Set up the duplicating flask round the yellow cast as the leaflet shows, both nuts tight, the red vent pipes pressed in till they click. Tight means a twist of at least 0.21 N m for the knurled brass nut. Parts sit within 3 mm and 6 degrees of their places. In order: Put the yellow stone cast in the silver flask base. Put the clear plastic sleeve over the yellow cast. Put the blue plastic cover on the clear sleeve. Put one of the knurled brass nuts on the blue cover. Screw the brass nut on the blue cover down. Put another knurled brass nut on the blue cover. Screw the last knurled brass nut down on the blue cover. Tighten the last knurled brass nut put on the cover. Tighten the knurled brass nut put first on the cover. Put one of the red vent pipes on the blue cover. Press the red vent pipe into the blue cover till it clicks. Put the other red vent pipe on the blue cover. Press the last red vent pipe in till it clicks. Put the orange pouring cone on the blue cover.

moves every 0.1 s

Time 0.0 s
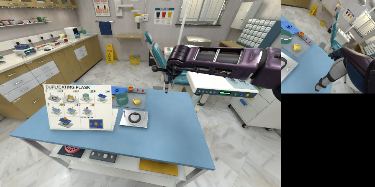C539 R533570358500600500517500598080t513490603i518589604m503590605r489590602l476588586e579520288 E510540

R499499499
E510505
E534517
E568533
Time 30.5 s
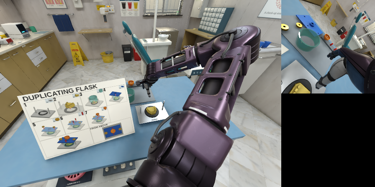C540 R510596373511599496472507596078t513494605i520585606m506585606r492534556l482533550e562517322 E443541

R475509520496476498500e501542520
R472508519496475499500e498542519
R470508516496474501500e494542518
R468506514497473503500e490540517
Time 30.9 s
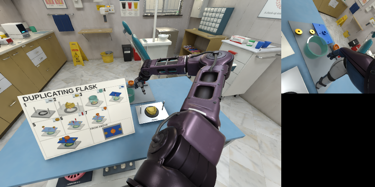C540 R499600380514599493443514581078t513494605i520585606m506585606r492534556l482533550e561534329 E443541

R467505512499473504500
R467504510500474505500
R469503507501476506500
R471502505501478507500
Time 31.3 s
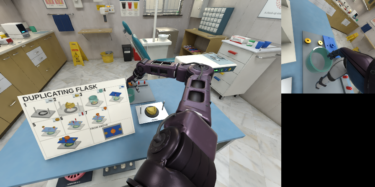C540 R487602385510599496418510556078t513494605i520585606m506585606r492534556l482533550e555548335 E443541

R474500504502481507500
R478500503502485506500
R482499501502488505500
R488499500501492503500
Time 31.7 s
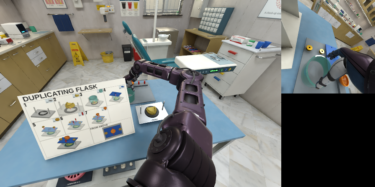C540 R477602386501600499406501535078t513494605i520585606m506585606r492534556l482533550e550555338 E443541

R494499500501496502500
hold
hold
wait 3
R500499498
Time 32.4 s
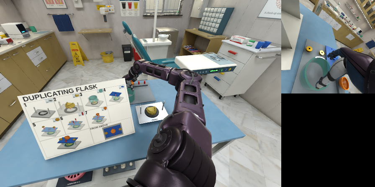C540 R476602387500600500406500533078t513494605i520585606m506585606r492534556l482533550e549557338 E443541

hold
hold
R500500499
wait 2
Ri499502499
Rt500494498i499508496m499504498r500499504l501500501
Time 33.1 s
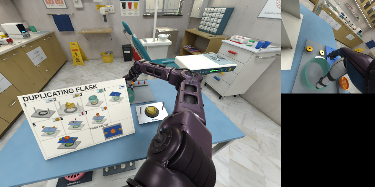C540 R476602387500600500406500533079t513494605i520585606m506585606r492534556l482533550e549556338 E443541

Rt500485493i498517491m499513494r499507525l501498512
Rt498479488i498519489m498521489r497537541l498517534
Rt499481487i498518488m498521488r497570529l493552533
Rt500489491m499514491r499570507l491572507
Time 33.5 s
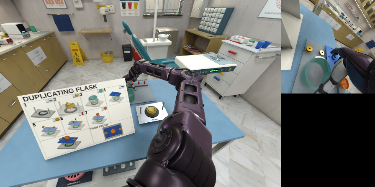C540 R476602387500600500406500533080t512474595i518605594m504604596r490566597l480548584e549556338 E443541

Rl494554490
Rt501498497m500502498r501517492l499524485
Rl500508492
R500503499t500504503i500494505m500494504r500495504l502496504
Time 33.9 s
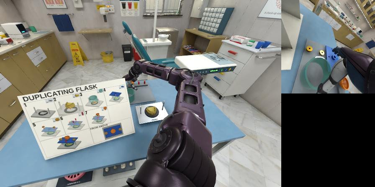C540 R476602387500600500406500533080t513469589i517610590m503611591r490611588l475602574e549556338 E443541

R501511499t500504504m500495504l501495505
R501518499t500504504i500493505m500495504r500494504l501495505
R501520500t500503503i500493505m500495504r500494504l501495504
R500519500i500493505m500495504r500495504l500495504
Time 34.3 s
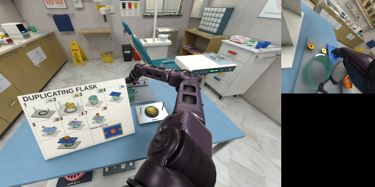C540 R477608387500600500406500533080t513473593i517602596m503604596r490604593l476596580e549557338 E443541

R500517499t500502502i500494504m500495504r500495503l500495503
R500512499t500503502i501493504m500495503r500495503l500495504
R500506499t500504503i501493504m500495504r500495503l500495504
Rt500505503i500499501m500495503r500496503
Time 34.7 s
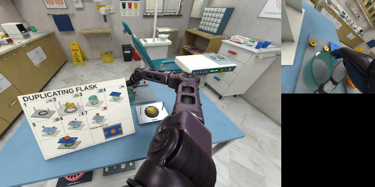C540 R477613387500600500406500533080t513477597i518595601m504598601r490597598l476590584e549559338 E443541

Rm500495503r500496503l500495503
Rt500500499m500494503r500495503
Ri500499500m500494503r500494503
Rt500499499i500497501m500499500r500494502l500501500
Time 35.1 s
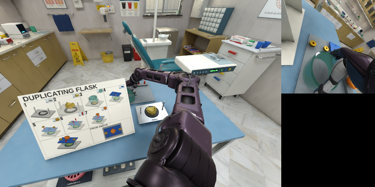C540 R477613387500600500406500533080t513478597i518597600m504593604r490591602l476585587e548559338 E443541

Rt500509504i500492503
Rt500516507i500490504m500498500
Rt500520507i500489505m500495501r500498500
Rt500517505i500488504m500494501r500497501
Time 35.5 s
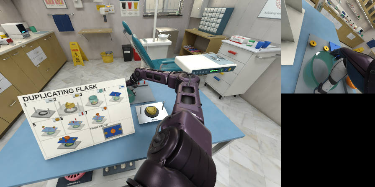C540 R477613387500600500406500533080t513482599i518596601m503594603r490589602l476585587e548559338 E443541

Rt499515504i499485505m500493501r500496501
Rt499513503r500495501
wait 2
R499491499
R499480499
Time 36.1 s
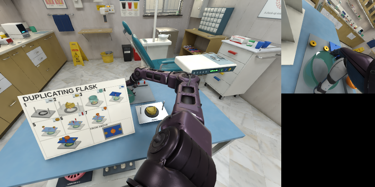C540 R477612387500600500405500533080t514484600i518596601m503594603r489589602l476585587e548559338 E443541

R499465499t497512503m501492501r501495501
R500455498500501500500
R504449496500502500500
R509450491500504500500t496512503
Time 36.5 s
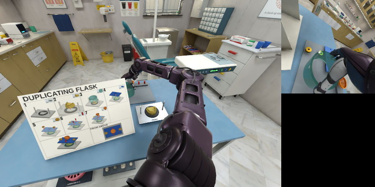C540 R477597386500600500406500534080t514483600i518596601m503594603r489589602l476585587e550554337 E443541

R521459482500509500500
R532471473500514500500e538449474
R540485466500517500500e540442464
R544494464500518501500t496512503r502494501
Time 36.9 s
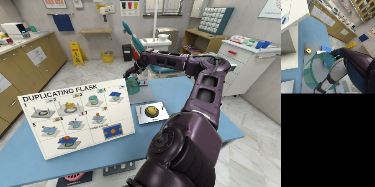C541 R486585379500600500411500546080t513483600i518596601m503593603r489589602l476585587e563536328 E443541

R545499463499518500500
R545499463499519500500
R544500463499519500500
R542503464500518500500
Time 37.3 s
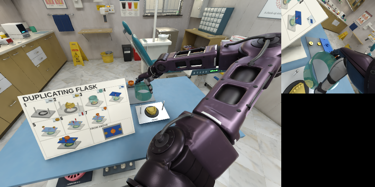C540 R504584365500600500426499567080t512483600i518596601m504593603r490589602l476585587e573517309 E443541

R535514470500515499500
R526525477499511499500
R514534487499506500500t498511502
R505536494
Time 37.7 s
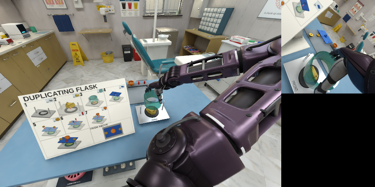C540 R517591354500600500440500580080t512483600i518596601m504593603r490589602l476585587e578515300 E443541

R500532498
R498526499r501493502
R498515499
R498506499500500499500
